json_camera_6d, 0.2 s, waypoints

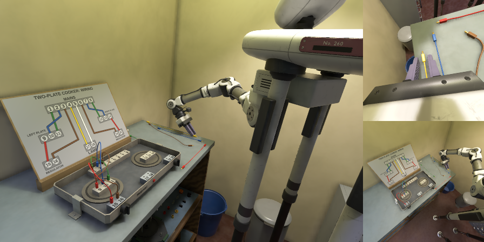R 71 76 1292, 56 83 -5, -47 27 -84, 22. Base. Camera 539, 9 -93 -35
{"arm": {"position": [0.071, 0.076, 1.292], "rotation": [0.680, -0.492, -0.544, -0.473, 0.273, -0.838], "gripper": 0.022}, "base": [0.000, 0.000, 0.000]}

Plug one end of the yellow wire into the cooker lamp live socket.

{"arm": {"position": [0.075, 0.083, 1.291], "rotation": [0.680, -0.491, -0.544, -0.473, 0.272, -0.838], "gripper": 0.022}, "base": [0.000, 0.000, 0.000]}
